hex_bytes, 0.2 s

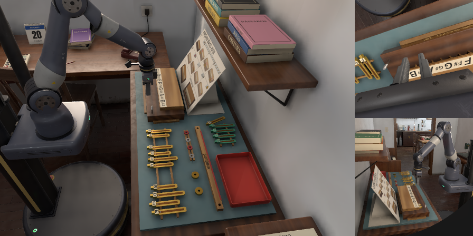R -112 706 943, 0 100 0, -14 0 99, 22. Base. Camera 830, 3 68 73, 100 -4 0

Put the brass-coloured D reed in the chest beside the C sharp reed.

823592807800800800CC9800800800
